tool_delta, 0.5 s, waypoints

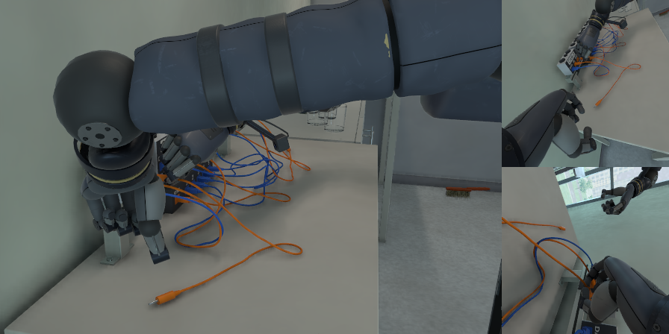R -137 290 797, -65 75 8, -26 -12 -96, 0, tips 17 37 106, 19 54 108, 7 45 63, -10 43 56, -22 42 51. L -103 255 489, 16 98 8, 37 2 -93, 16, tips 17 -25 106, 17 -69 108, 6 -43 74, -10 -40 66, -21 -39 59. Base. Camera 397, 0 31 95, 100 -1 0

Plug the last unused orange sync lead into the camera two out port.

R490499508499499500500t501506498i501493496m500500500r500500500l500500500 L500500499500500500501t500501500i500500500m500500500r500500500l500500500 B499500500
